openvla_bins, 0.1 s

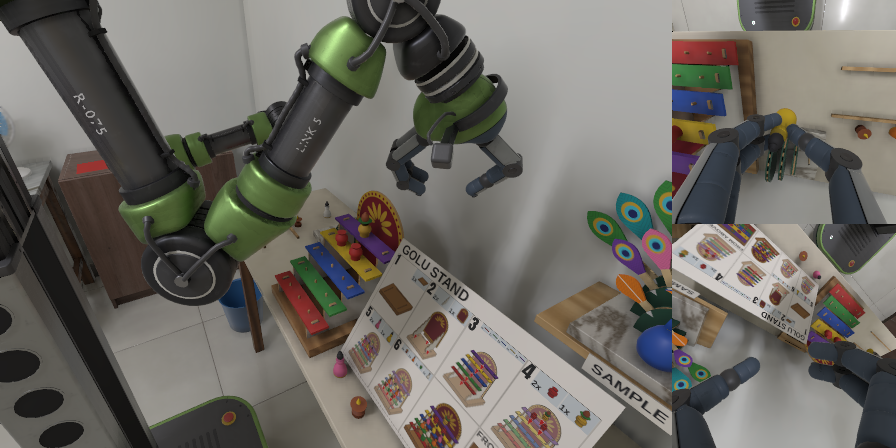R 139 -42 451, 12 64 76, -94 -16 29, 46, tips 0 -32 129, 12 31 130, -12 31 130. L -133 -69 1020, 12 92 38, -41 -30 86, 3, tips 0 10 145, 12 -11 147, -12 -10 147. Base. Camera 666, -1 -86 -51

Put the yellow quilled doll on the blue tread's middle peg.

128 128 128 128 128 128 95 128 128 128 128 128 128 128 128 128 138 133 112 128 132 130 0 128 128 128 128 128 128 128 128 128 128 128 128
